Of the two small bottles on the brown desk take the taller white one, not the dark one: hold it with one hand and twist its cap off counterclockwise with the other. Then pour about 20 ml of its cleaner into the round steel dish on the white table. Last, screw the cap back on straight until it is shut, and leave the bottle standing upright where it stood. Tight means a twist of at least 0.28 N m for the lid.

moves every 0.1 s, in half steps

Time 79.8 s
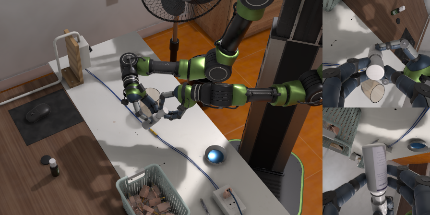C550 R502844522558549435551539576026t500479644i512522646m488522646e564812564 L513831522437578503430442540016t500518644i512483646m488486646e646802527

hold
hold
L500502500
L498506500
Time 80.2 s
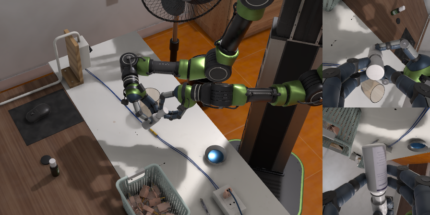C550 R502844522558549435551539576026t500479644i512522646m488522646e564812564 L513831522437578503430442540016t500518644i512483646m488486646e646802527

L494508501
L494508501
L494508501
L496506501498502500500
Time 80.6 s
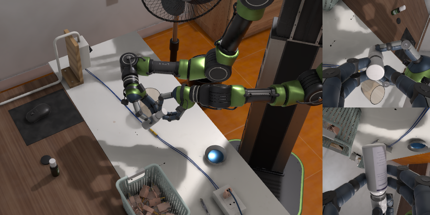C550 R502844522558549435552539576026t500479644i512522646m488522646e564812564 L511833522437578503430442540016t500518644i512483646m488486646e645802527

L499504502490512500500m500512495
L500502502478526501500t500480492i500521491m500514494
L502502501461548501500t500478490i500524489m500516493
L502502501445570502500t500475488i500525488m500518492
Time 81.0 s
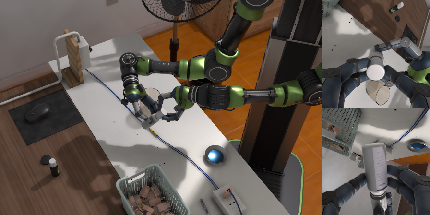C550 R501844523558549435552540576026t500479644i512522646m488522646e564812564 L511834522438578502435446553016t500518644i512483646m488486646e643801526

L502502500431590502500
L502502500418604503500
L502502500413612504500
L502502500410614502500
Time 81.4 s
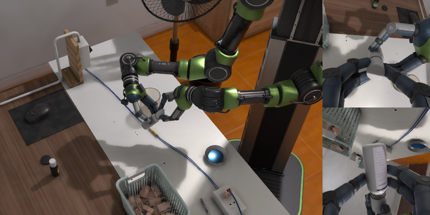C550 R501844522558549435552539576026t500479644i512522646m488522646e564812564 L511834522438578502474477594016t500518644i512483646m488486645e635795523

L501500498410616500500
L501500498410616500500
L501500498410616500500
L502500500408616501500
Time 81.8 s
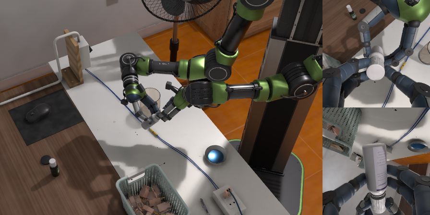C550 R501844522558549435552539576026t500479644i512522646m488522646e564812564 L511834521438578501527520594016t500518644i512483646m488487645e625786522

L502500500407616499500
L502498500407614499500
L500498500407614499500
L500498500406614501500
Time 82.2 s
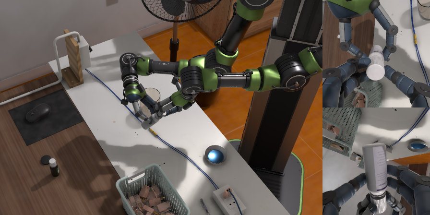C550 R501844522558549435552539576026t500479644i512522646m488522646e564812564 L511834521438578501574558533016t500518644i512483646m488487645e619780526

L500498500406614501500
L500498500406614501500
L500498500406614501500
L500498502406614501500
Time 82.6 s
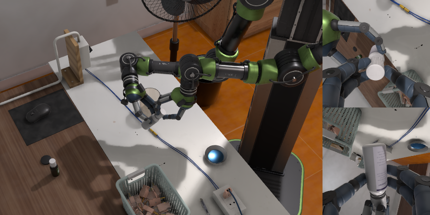C550 R501844522558549435552539576026t500479644i512522646m488522646e564812564 L510834521437578501573559465016t500518644i512483646m488487645e620782532

L500498502404614504500
L500500502406612503500
L500500502417600503500
L500500502429582502500
